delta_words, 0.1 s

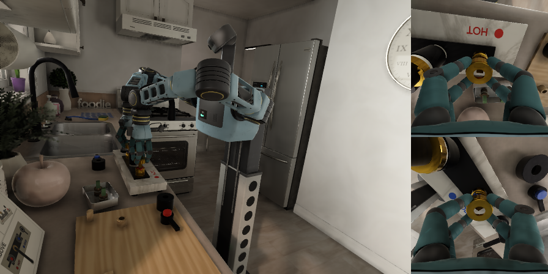R -310 303 958, 0 100 0, -100 0 9, 20, tips 19 -18 130, 19 18 130, -19 19 130, -19 -18 130. L -216 303 793, 0 100 0, 57 0 -82, 21, tips 19 18 130, 19 -19 130, -19 -19 130, -19 18 130. Base. Camera 412, 2 24 97, 100 -9 0

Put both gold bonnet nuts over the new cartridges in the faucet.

R right 1 down 2 near 1 close 15t499516494i501472486m501473487r501527487 L down 2 near 1 close 15t499485494i500526488m500524489r500475488
